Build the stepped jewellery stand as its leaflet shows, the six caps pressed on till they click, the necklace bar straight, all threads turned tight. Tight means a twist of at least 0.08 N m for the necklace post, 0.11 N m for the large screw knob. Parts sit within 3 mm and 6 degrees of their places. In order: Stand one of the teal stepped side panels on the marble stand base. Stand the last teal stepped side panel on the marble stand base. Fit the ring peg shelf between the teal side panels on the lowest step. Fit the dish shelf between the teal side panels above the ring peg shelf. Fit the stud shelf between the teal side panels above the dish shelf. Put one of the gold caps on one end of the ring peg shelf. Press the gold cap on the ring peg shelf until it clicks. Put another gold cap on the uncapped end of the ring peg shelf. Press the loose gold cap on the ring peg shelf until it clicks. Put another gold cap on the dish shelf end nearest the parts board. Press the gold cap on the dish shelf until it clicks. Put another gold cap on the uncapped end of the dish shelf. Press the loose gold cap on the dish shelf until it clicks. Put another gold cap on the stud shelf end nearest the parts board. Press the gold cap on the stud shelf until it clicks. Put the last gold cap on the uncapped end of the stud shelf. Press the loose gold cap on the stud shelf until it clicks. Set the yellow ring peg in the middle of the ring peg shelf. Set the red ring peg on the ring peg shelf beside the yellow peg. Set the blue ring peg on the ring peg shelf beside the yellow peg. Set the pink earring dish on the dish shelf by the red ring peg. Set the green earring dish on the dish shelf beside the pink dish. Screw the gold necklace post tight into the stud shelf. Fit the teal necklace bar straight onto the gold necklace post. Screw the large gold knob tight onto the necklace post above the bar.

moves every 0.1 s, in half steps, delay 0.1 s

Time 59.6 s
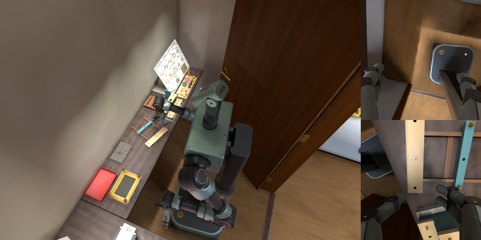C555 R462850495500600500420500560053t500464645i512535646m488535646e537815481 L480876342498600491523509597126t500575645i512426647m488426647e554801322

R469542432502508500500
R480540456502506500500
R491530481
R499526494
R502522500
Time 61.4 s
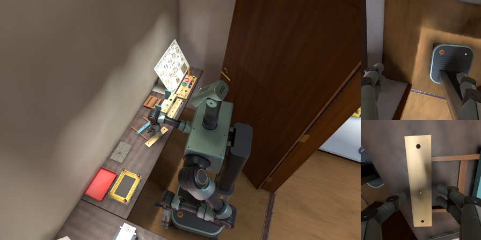C555 R455866480500600500425500566053t500464645i512535646m488535646e530817459 L480876342498600491523509597126t500575645i512426647m488426647e554801322

R500530500
R502516498
hold
hold
hold
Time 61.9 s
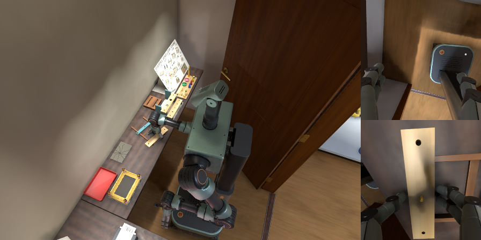C555 R455872480500600500425500566053t500464645i512535646m488535646e531817460 L480876342498600491523509597126t500575645i512426647m488426647e554801322

Rt500505500i500495500m500495500
hold
Rt500505500i500495500
Rt500505500i500495500m500495500
Rt500505500i500495500m500495500
Rt500501500i500499500m500499500
Rt500508498i500494499m500494499
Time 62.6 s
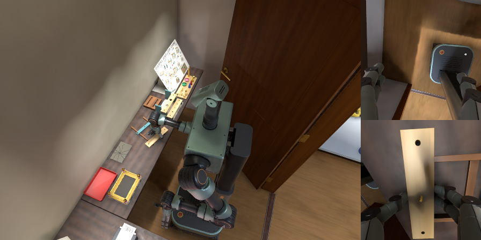C555 R455872480500600499425500566043t500470646i512530647m488530647e531817460 L480876342498600491523509597126t500575645i512426647m488426647e554801322

Rt500517495i500488497m500488497
Rt500522492i500483495m500483495
Rt500521493
R502490502t500522493i500482495m500482495
R505478505
R515462518500498502500
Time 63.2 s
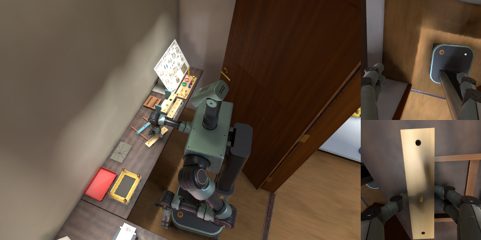C555 R455871480500600499425501566040t500472645i512529646m488529646e531817460 L480876342498600491523509597126t500575645i512426647m488426647e554801322

R529452536500494500500
R544444555500492500500
R554444567500490500500
R557444575500488500500
R555444581500488500500
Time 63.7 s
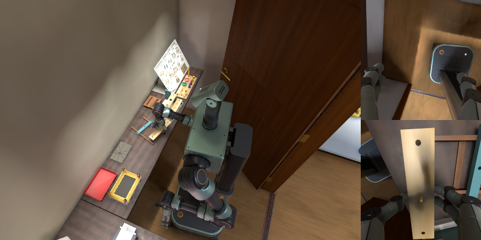C555 R461860488500600500422500562040t500472645i512529646m488529646e539816473 L480876342498600491523509597126t500575645i512426647m488426647e554801322

R545444583500490500500
R534442588500490500500
R516444591500488500500
R499446595500488500500
R485448597500490500500
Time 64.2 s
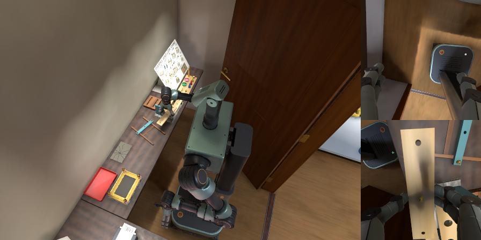C555 R473846511499600500416499554040t500472645i512529646m488529646e552800509 L480876342498600491523509597126t500575645i512426647m488426647e554801322

R477448598500490500500
R475452596500490500500
R472456595500490500500
R477466584502492500500
R481482569502494500500
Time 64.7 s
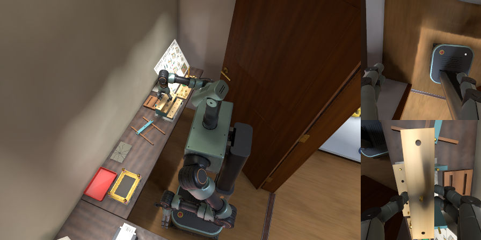C555 R468832540499600499410500544040t500472645i512529646m488529646e545785524 L480876342498600491523509597126t500575645i512426647m488426647e554800322

R486498548502494500500
R493510525
R499516508
R500520500
R502514498
